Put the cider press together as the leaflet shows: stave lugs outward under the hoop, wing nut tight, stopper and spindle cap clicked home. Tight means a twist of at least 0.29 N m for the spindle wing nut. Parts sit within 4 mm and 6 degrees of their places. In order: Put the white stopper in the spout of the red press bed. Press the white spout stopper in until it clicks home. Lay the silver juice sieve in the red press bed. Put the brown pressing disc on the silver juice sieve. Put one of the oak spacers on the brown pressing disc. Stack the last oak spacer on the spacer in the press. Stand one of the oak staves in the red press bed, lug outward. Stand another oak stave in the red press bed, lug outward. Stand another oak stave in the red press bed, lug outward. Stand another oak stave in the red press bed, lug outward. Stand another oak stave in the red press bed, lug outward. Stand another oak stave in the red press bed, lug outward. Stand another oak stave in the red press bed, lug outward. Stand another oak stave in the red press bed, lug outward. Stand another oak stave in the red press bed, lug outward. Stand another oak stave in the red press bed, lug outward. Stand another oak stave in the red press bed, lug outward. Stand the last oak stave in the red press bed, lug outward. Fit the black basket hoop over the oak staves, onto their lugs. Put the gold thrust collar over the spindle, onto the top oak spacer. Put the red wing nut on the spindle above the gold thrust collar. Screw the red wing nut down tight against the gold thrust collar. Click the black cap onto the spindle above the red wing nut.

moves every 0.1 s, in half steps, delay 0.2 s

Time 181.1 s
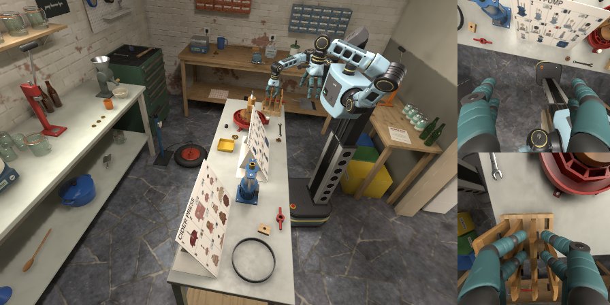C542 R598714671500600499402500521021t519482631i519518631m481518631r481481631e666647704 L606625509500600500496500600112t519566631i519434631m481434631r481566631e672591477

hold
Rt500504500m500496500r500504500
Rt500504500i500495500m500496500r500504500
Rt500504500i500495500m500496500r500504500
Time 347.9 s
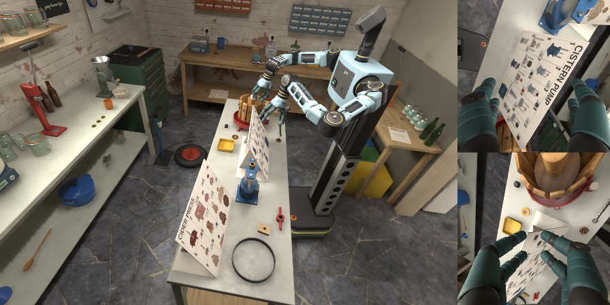C542 R558680581475597494594526522021t519482631i519518631m481519631r481481631e617634642 L569673509476597492408475469112t519566631i519434631m481434631r481566631e619637446

B514562508
B514564508
B514564508
B514563508
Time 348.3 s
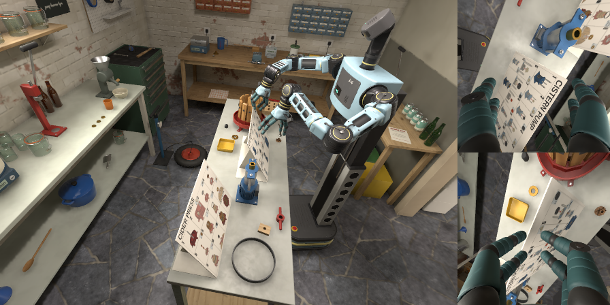C542 R553680556475597494594526524021t519482631i519518631m481519631r481481631e612634621 L566673485476597491409474467112t519566631i519434631m481434631r481566631e617637425

B514560507
B513556507
B511550506
B510543505
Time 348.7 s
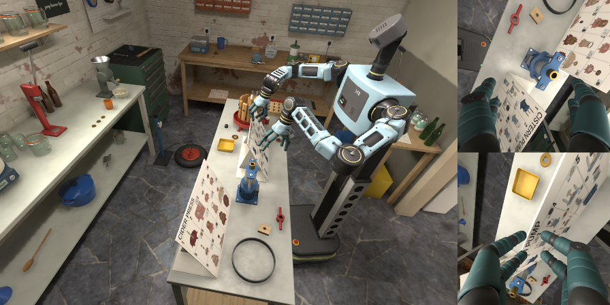C542 R548680522475597493593526526021t519482631i519518631m481519631r481481631e604634586 L563673451476597491410475465112t519566631i519434631m481434631r481566631e615637390

B508536504
B506527504
B504518502
B502508501
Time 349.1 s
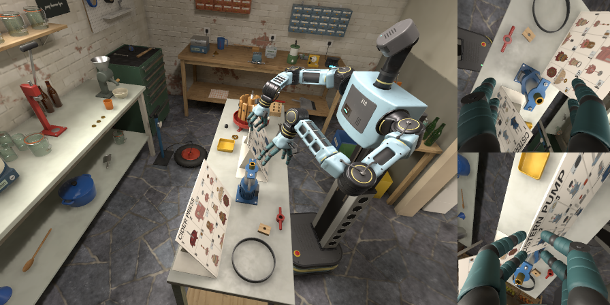C542 R545680501475597493593526528021t519482631i519518631m481519631r481481631e601634569 L561673431477597491410475463112t519566631i519434631m481434631r481566631e615637373

B501506501
B503511502
B507521502
B510530504
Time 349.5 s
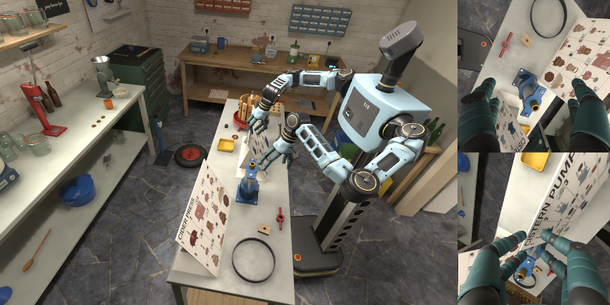C542 R545680498475597493592526528021t519482631i519518631m481519631r481481631e601634566 L561673427477597490411475463112t519566631i519434631m481434631r481566631e615637370

B513539506
B515547507
B517553507
B518558508
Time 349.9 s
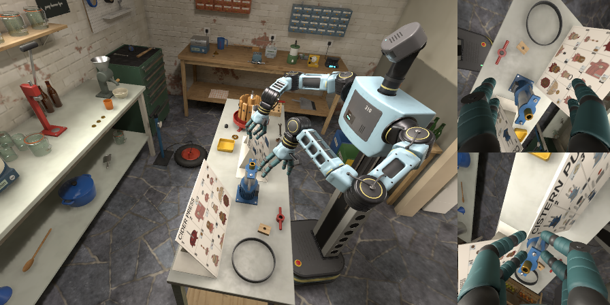C542 R541680481475597492592526529021t519482631i519518631m481519631r481481631e595634546 L558673411477597490411475462112t519566631i519434631m481434631r481566631e613637351

B519561508
B519563508
B520563509
B520562509
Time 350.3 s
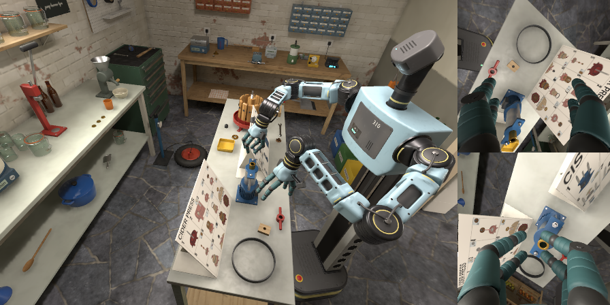C542 R537680456475597492591526531021t519482631i519518631m481519631r481481631e590634525 L555673386477597489412475460112t519566631i519434631m481434631r481566631e611637331

B519559508
B517555508
B515549507
B513542506
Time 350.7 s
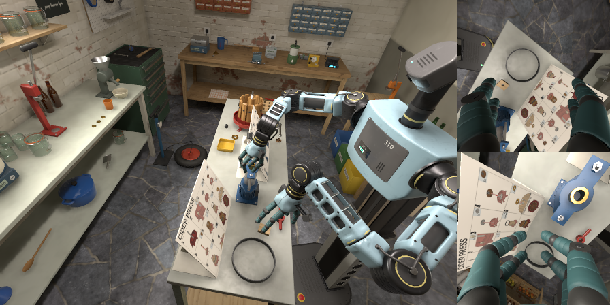C542 R532680424476597491591526534021t519482631i519518631m481519631r481481631e584634496 L552673355477597489413475458112t519566631i519434631m481434631r481566631e609637302

B510534504
B508525503
B505515502
hold
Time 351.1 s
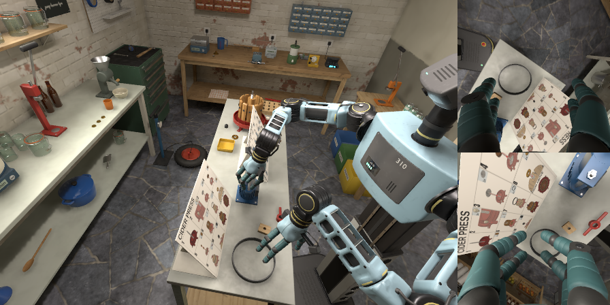C542 R529679402476597491590526535021t519482631i519518631m481519631r481481631e580634475 L551673333477597489414475456112t519566631i519434631m481434631r481566631e609637281

hold
hold
hold
hold
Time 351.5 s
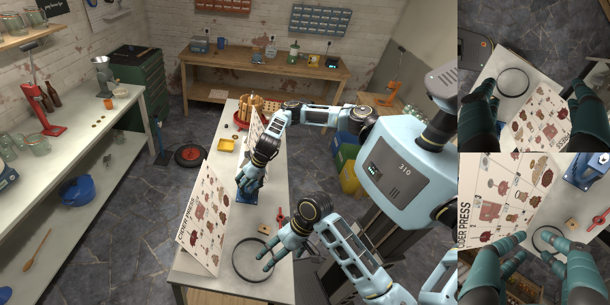C542 R529680398476597491590526535021t519482631i519518631m481519631r481481631e579634471 L550673329477597488414475456112t519566631i519434631m481434631r481566631e609637277

hold
hold
hold
hold
